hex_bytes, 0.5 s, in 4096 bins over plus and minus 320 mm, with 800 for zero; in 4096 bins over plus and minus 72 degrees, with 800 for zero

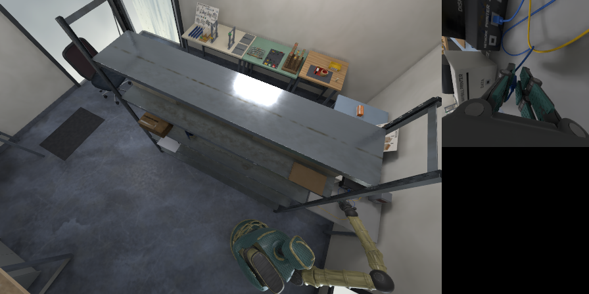R 1194 1693 222, 25 73 64, -37 68 -63, 13. Base. Camera 1776, 1 91 42, 100 -2 0

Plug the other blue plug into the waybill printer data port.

7057C28849B9745788FFA800800800
